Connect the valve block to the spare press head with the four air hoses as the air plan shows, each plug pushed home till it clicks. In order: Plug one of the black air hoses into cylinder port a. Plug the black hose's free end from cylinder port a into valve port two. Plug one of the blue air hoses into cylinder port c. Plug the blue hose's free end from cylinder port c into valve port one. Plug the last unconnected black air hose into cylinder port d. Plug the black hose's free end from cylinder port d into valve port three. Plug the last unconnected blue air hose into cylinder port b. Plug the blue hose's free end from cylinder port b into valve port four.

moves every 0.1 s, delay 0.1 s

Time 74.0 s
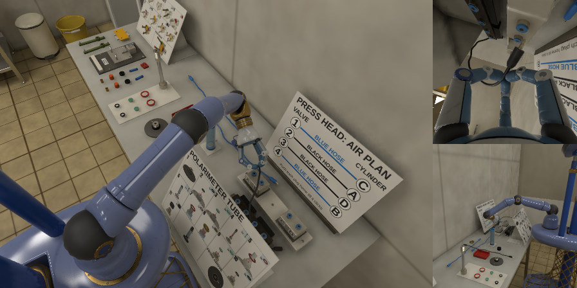C554 R539704377533547418594484529005t500489632i507506632m491506632e485635365

R500500499
R499503497
R498505495
R498506493
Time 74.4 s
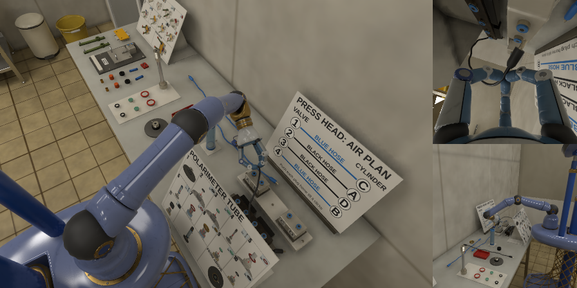C554 R539704377533547418594484529005t500489632i507506632m491506632e485635365

R498505494
R499503496
hold
hold
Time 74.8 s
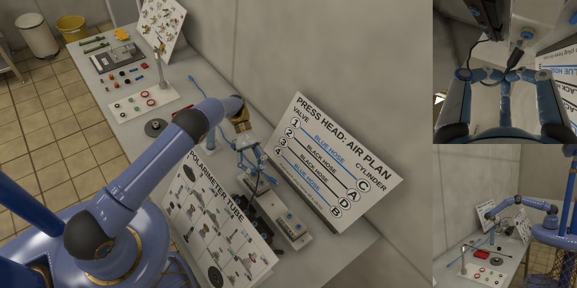C554 R538706375533547418594484529005t500489632i507506632m491506632e485634364

hold
R501502499
R501504498
R502504497
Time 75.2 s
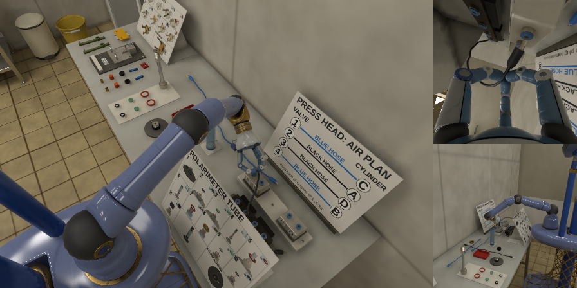C554 R539707374533547418594484529005t500489632i507506632m491506632e485634364

R502504497
R502503497
R502503498
R502502498
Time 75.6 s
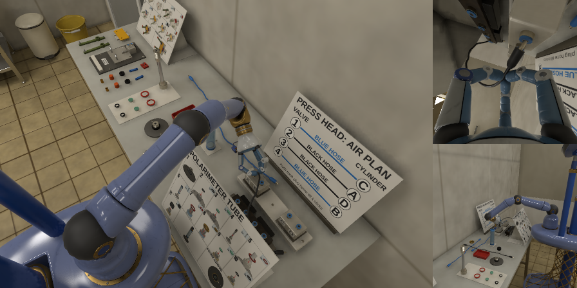C554 R539708373533547418594484529005t500489632i507506632m491506632e486635364

R502502498
hold
hold
R499500503
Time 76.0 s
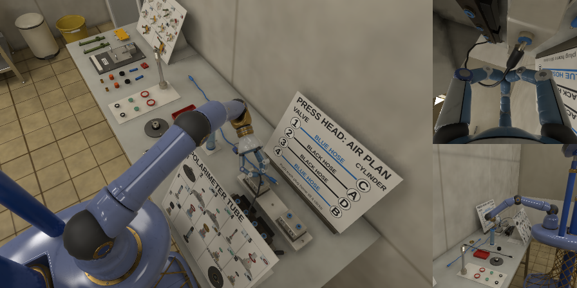C554 R540709373533547418594484529005t500489632i507506632m492506632e487636364

R497499505
R497499507
R497499508
R498500509
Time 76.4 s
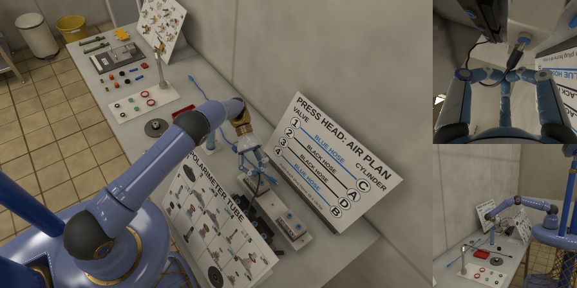C554 R539709374533547418594484529005t500489632i507506632m491506632e486636365

R499500509m505496496
R500502506
R500504503i494495495
R500505501
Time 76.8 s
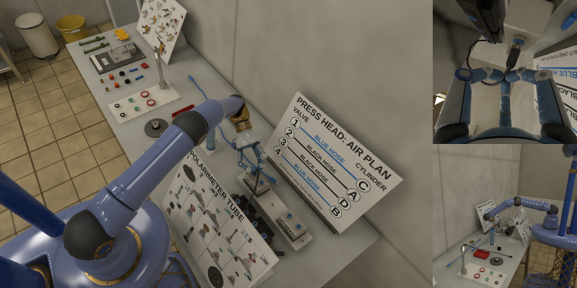C554 R539709377533547418594484529004t500489632i507506632m492506631e485639366

R500505501i494495496
Rm504497497
hold
Ri495495497
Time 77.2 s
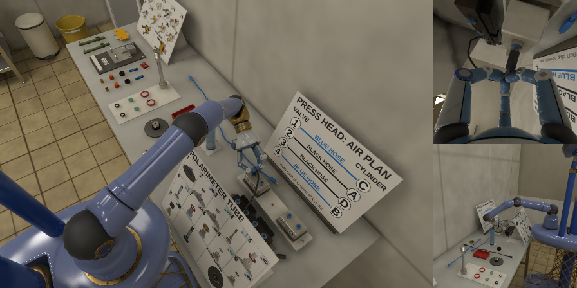C554 R539710378533547418594484529003t500488633i506506631m493505631e485640367

Rm503498498
hold
hold
Rt500504497i496496498
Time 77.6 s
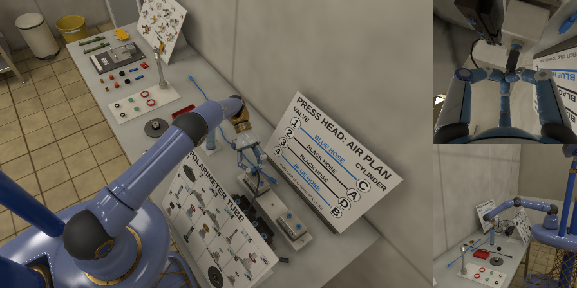C554 R539710378533547418594484529003t500488633i506506631m493505631e485640367

hold
Rm502498498
Rt500500498i501498499m499501499
Rt500493499i509503501m492505501
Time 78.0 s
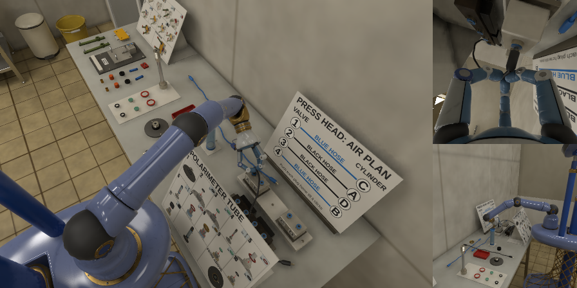C554 R539710378533547418594484529003t500488633i506506631m493504631e485640367

Rt500488500i514506501m487507501
Rt500489501i516507502
Rt500493500m492504501
R500500499i504502501
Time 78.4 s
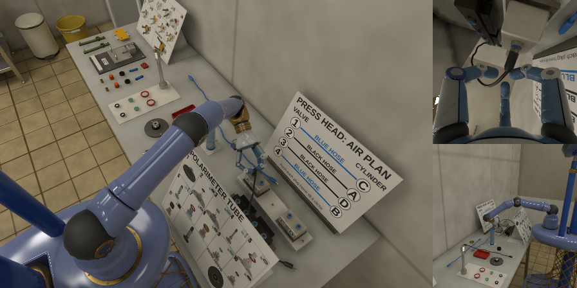C554 R539710378533547418594484529026t500478633i517510632m482510632e485640367

Ri501500500
R501500500502499501500
R501499501511495507500
R500498501522492514500e515449468
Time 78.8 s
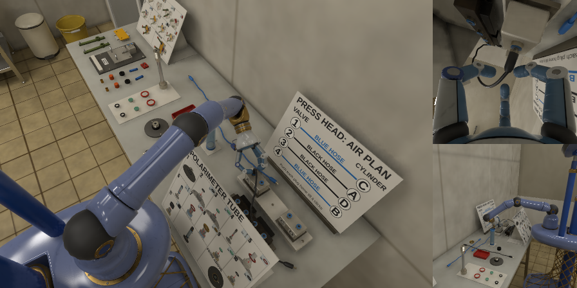C554 R539711378534548419594484530033t500475632i521512633m479512632e485640366

R499497501528490518500
R499497501529489518500
R499498502529489518500
R499498501529490519500e518470443
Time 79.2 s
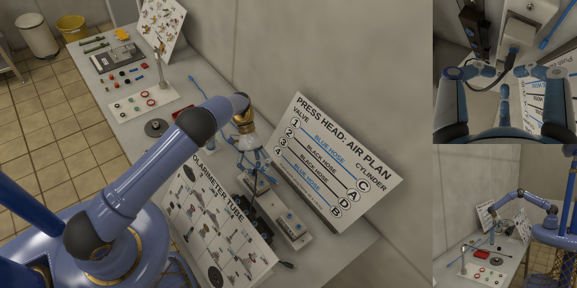C554 R539711379528579446592494539033t500475632i521512632m479512632e491618351

R501499500529490519500
R502500500528490517500
R501504500523492514500
R501509500516495510500
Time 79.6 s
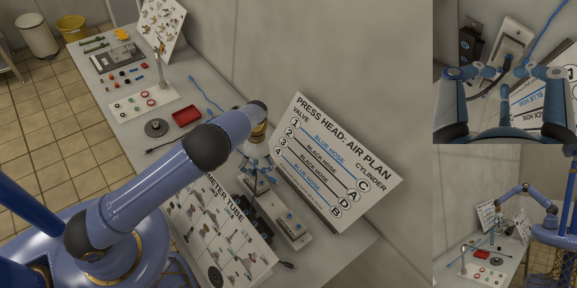C554 R538712380510598485585500552033t500475632i521512632m479512632e498609328

R501515501509497506500
R500518500
R500512500
hold
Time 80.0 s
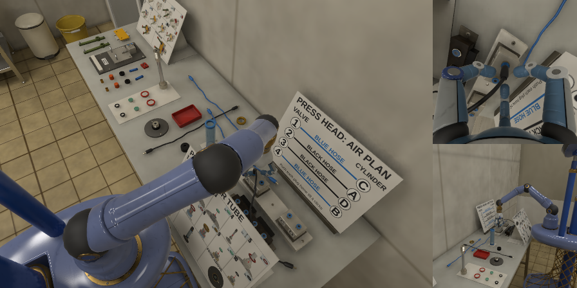C554 R537717381500600500582500557033t500475632i521512632m479512632e503612320

hold
hold
R498500501
R496500502t500503500i498499500m502499500
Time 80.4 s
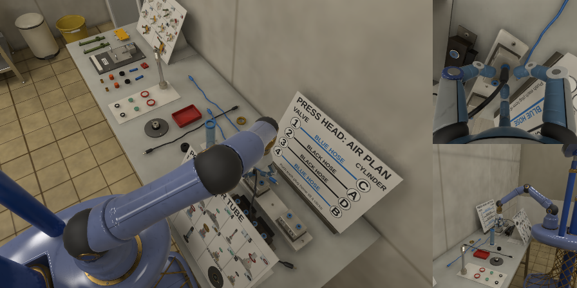C554 R537718381500600500583500556033t500475632i521512632m479512632e503613321

Rt500506500i496498500m504498500
Ri496498500m504498500
Rt500504500i496498500m504498500
Rt500503500i496498500m504498500
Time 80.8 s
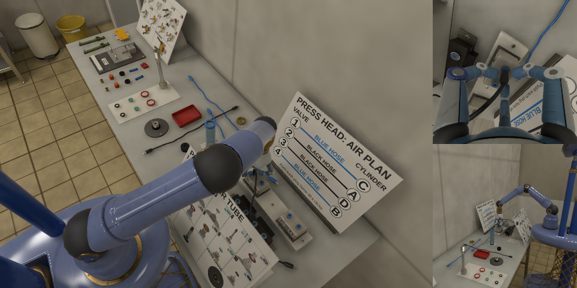C554 R536719382500600500583500556025t500480632i518510633m482510633e503613321

Rt500503500i496498500m504498500
Rt500503500i496498500m504498500
Rt500504500i496497500m504497500
Rt500504500i496497500m504497500
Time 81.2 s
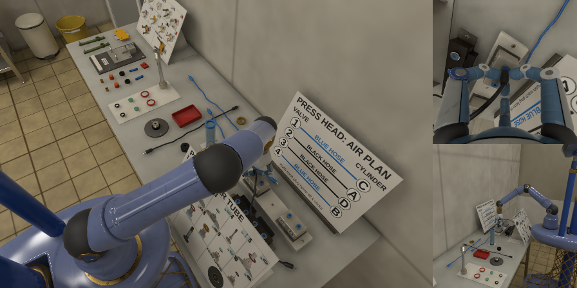C554 R536719382500600500583500556016t500484632i514508633m486508633e503613321

Rt500504500i496497500m504497500
Rt500499500i499500500m501500500
Rt500505496i492496494m508495494
Rt500511491i485491486m516491486
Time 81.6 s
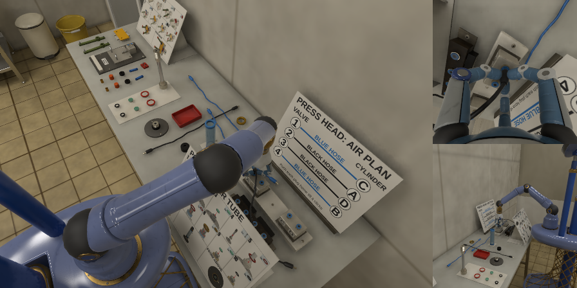C554 R536718382500600500583500556012t500485633i512507633m488507634e503613321

R500502500t500516488i480488481m521488480
R500503500i481489482m520489482
R500506500t500511492i484492487m515491487
R500508500t500511493m515490487
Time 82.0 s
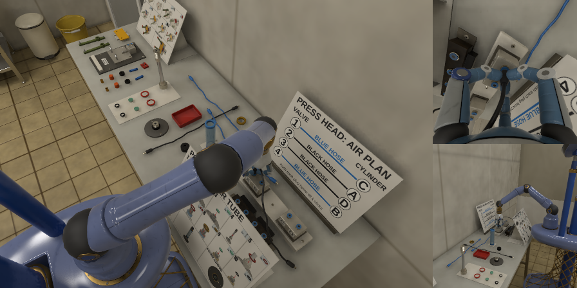C554 R537719382500600500583500556010t500487631i512505632m490507632e503613321

R499510500t500513492i481491485m516488486
R499511500t500514491i479490483m517487484e504507499
R499511500
R500510499m518488483
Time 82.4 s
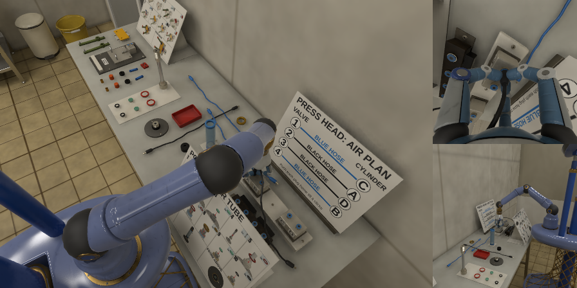C554 R537721382500600500583500556010t500487631i512505631m490507631e504614321

hold
hold
R499507499
R499503499
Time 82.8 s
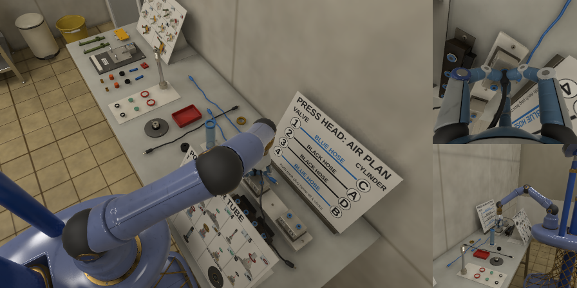C554 R537721382500600500583500556010t500487631i512505631m490508631e504615321

R499501499
R500499499
R500498499
hold
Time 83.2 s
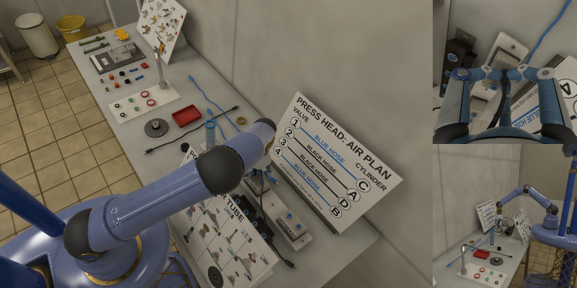C554 R537721382500600500583500556009t500487631i512505632m490508631e504614321

R500498500
hold
Rt500513491i481490484m517488485
Rt500509493i485493488m513490489
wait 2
R500497499
hold
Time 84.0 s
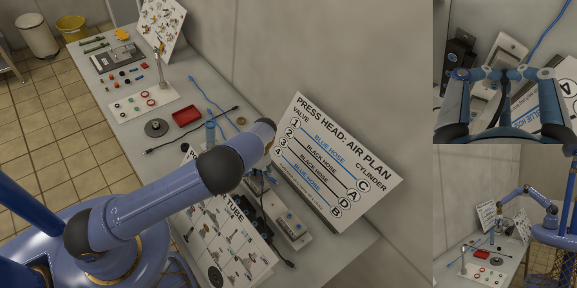C554 R537720382500600500583500557009t500487631i512505632m490507632e504614321

hold
hold
R499500499t500511493i484492487m514490487
R499502499t500507495i488494491m510493491
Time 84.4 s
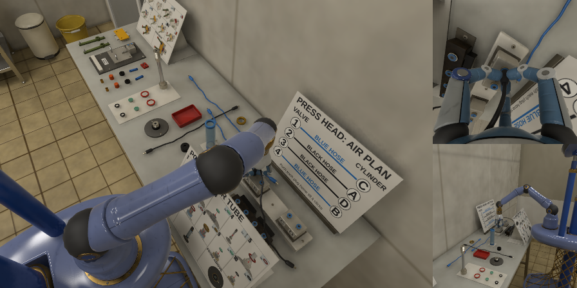C554 R537720382500600500583500557009t500487631i512505632m490507632e504614321

Rt500502498i496498497m504497497
R500499499t500499500i500500501m500500501
R500490499t500498500i501501500m499501500
R499480500t500498500i501501500m498501500
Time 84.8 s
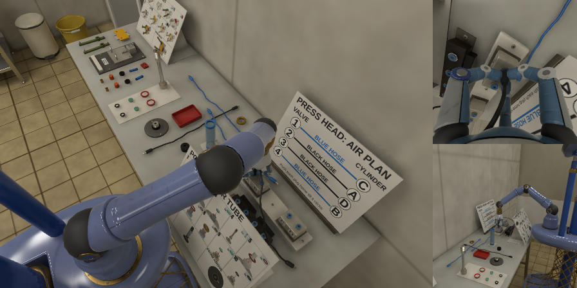C554 R537720382500600500583500556012t500486632i513506633m490508633e504614321

R499474503t500498500i501501499m498501499
R499474508t500495500i505503499m494503500
R499476515t500489501i510506500m489505501
R499475521t500485502i513509500m485507501
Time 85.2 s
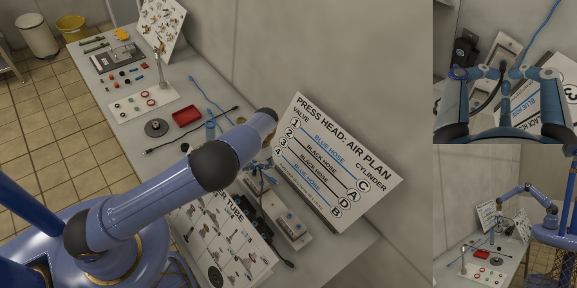C554 R536710384500600500583500556019t500482632i515508632m486510632e501609320

R499474525t500484506i516510507m483508507
R498477524t500485510i514509510m485508510e497502512
R499486515
R500495505
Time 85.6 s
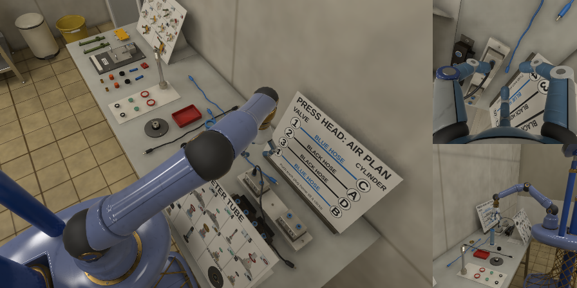C554 R536699394500600500583500556059t500463640i533518640m468519640e499609326

hold
Rt500497501
Rt500500499
Rt500500499
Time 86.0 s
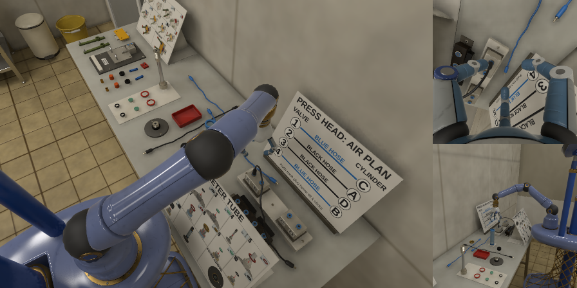C554 R536699394500600500583500557066t500459643i535520642m465521643e499609326

R500501500
hold
hold
hold
R510489485500508500500
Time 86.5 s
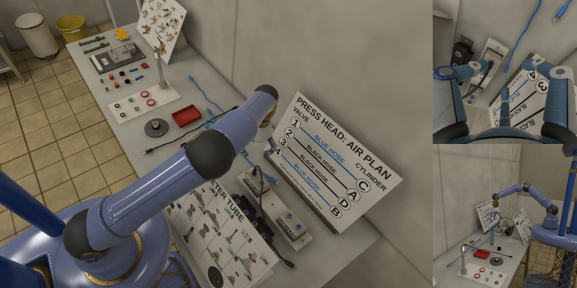C554 R536699394500600500583500557065t500460642i535520642m465521643e499609327

R520477470500517500500
R523473464500525500500
R521475467500531500500
R519481467500535500500
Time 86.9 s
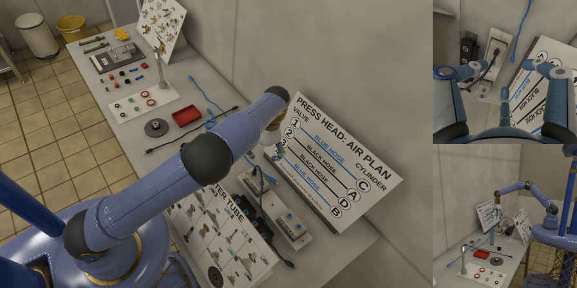C554 R542692384500600500593500537065t500460642i535520642m465521643e498605321

R518486464500536500500e495490483
R516494460500535500500
R514500458499535500500
R513502457499535500500
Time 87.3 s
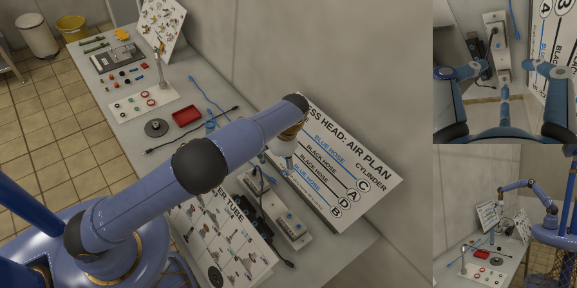C554 R550686369500600500599500486065t500460642i535520642m465521643e495600314

R513502457500535500500t500502498i497499497m502498497
R513502458500535500500t500507494i492496490m507495490
R513503458500534500500t500512491i490494491m510494491
R513502457500534500500i490494493m510494493e498497486
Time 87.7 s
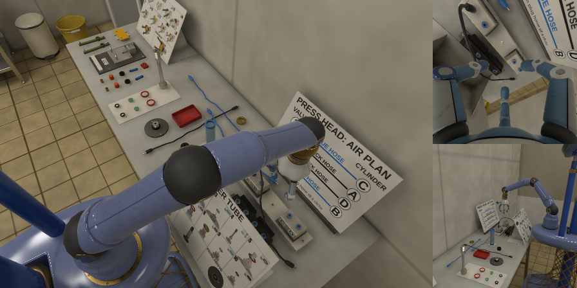C554 R556687351500600500578500437058t500462640i532519639m468519639e493597308

R512504457500535499500t500506496i491495498m509495498e499498486
R507512461499535499500t500503498i495497499m506497499e499499489
R502521464500535500500t500503500i496498500m504498500
R499526466500535500500t500505500
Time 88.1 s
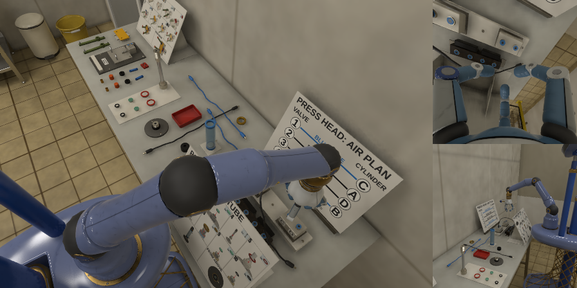C554 R561690333501600500537499407035t500472633i521512633m479512633e492596302

R497528466500535500500t500500499i496497498m504497498
R496530466500535499500t500502497i492495495m509495495
R496531469500533499500t500500499i499499500m501499500
R494539477500522500500t500504499i497499499m503499499
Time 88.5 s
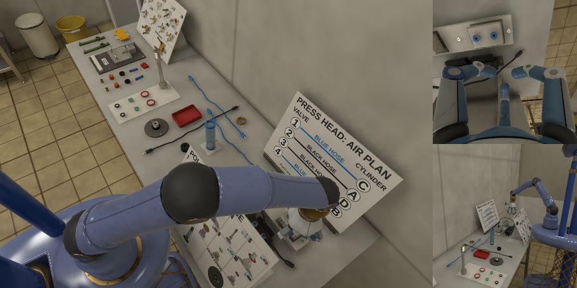C554 R561702319501600500485500401027t500475632i517510631m483510631e493597300

R492547485500510500500t500502502i504503503m495503503
R492547491i503502502e514518496
R493540494e513517497
R496531497e511514499
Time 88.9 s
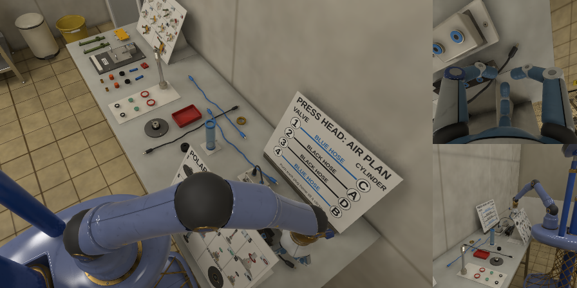C554 R558720311501600500464500407026t500478632i517510632m482510632e498603298

R498522500e508511501
R499511500e504506501
R500503500e501502500
hold
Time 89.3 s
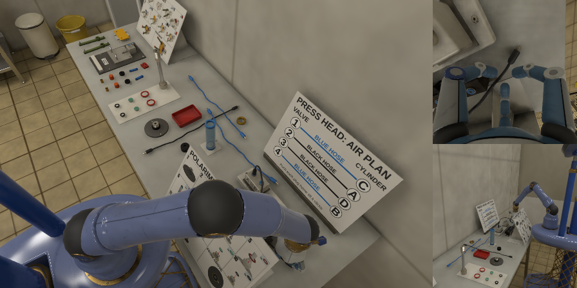C554 R557730310501600500465500406028t500478633i518511633m481511633e502608298

hold
R498500499502501504500
R497501497505501509500
R497502495506501511500
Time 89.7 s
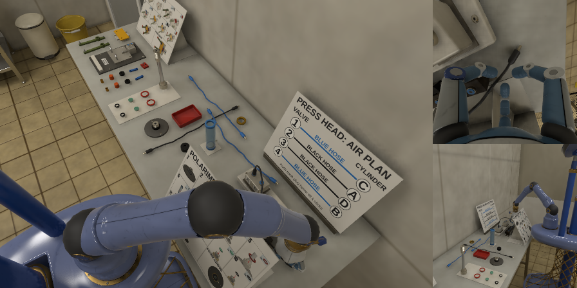C554 R556730310499600500464500407028t500478633i519511633m481511633e502608297

R497502496507502511500
R496502497507502511500
R496502497506501510500
R498501497504501506500
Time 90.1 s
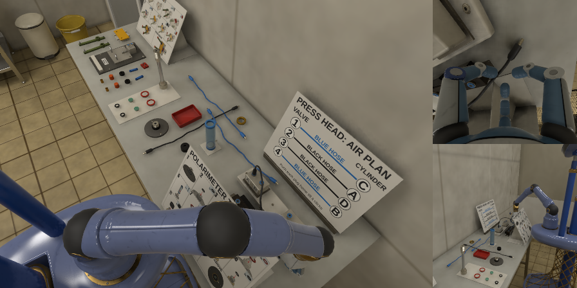C554 R555731309483598510462503408028t500478633i519511633m481511633e506615291

hold
R499500500500500501500
hold
hold
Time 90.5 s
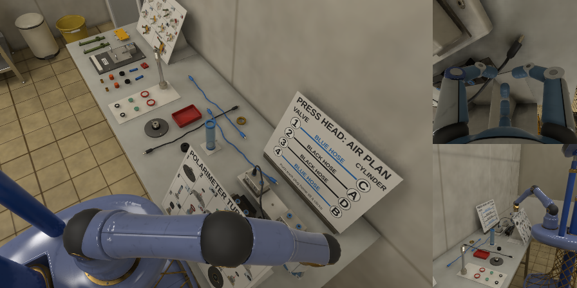C554 R554731308477597513461503408028t500478633i519511633m481511633e507618289

R501505501500504499500
R501510502499507499500
R500511502499507499500
R500509501499505499500
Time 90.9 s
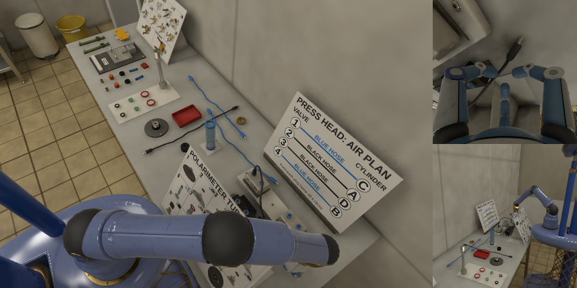C554 R554733309478597513456503410028t500478633i519511633m481511633e507619289

R499508500500502499500
R500508500
hold
hold
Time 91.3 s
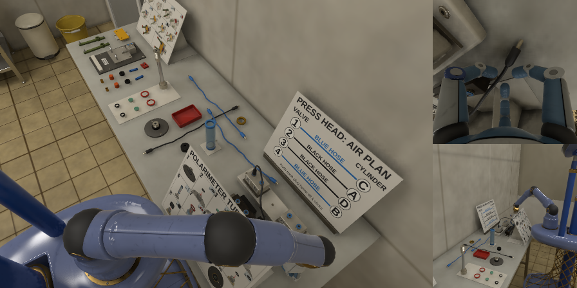C554 R554737309480597514453503412028t500478633i519511633m481511633e508621289

hold
R499501501
R498503502t500504500i498498500m503498500
Rt500506500i496497500m505497500
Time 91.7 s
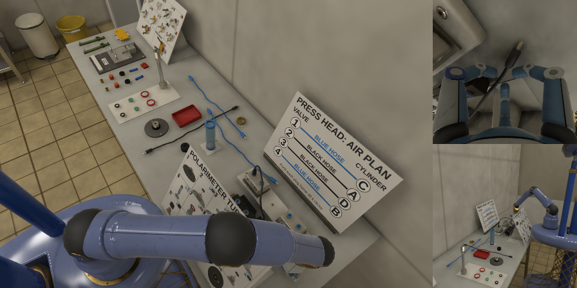C554 R554738309480597514453503412028t500478633i519511633m481511633e508621290

hold
Rt500504500i495498500m505497500
Rt500504500i495498500m505497500
Rt500504500i495498500m505497500
